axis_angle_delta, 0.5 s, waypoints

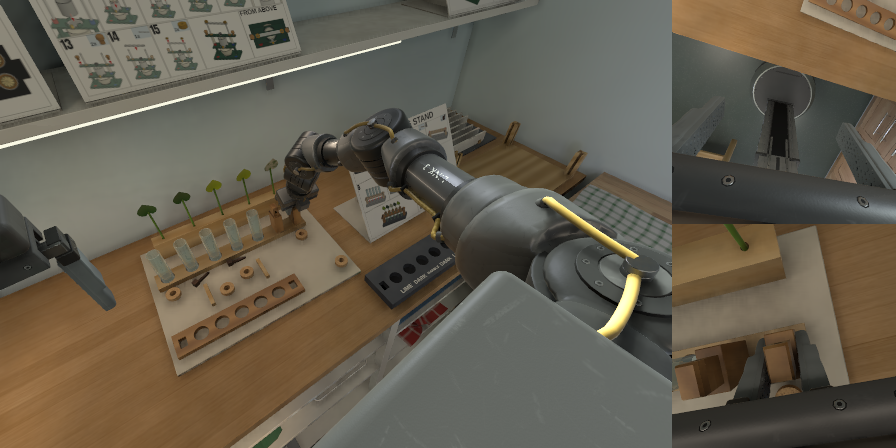R 734 -404 953, 42 -5 -91, -12 -99 0, 23. L 380 75 1348, 0 0 -100, 0 -100 0, 110. Base. Head -40 46. Camera 112 -52 1616, 53 -45 -72, -64 -77 0

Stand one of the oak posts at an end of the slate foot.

right position: -0.8 -0.1 2.8; gripper: 1.0
left position: 0.0 0.0 0.0
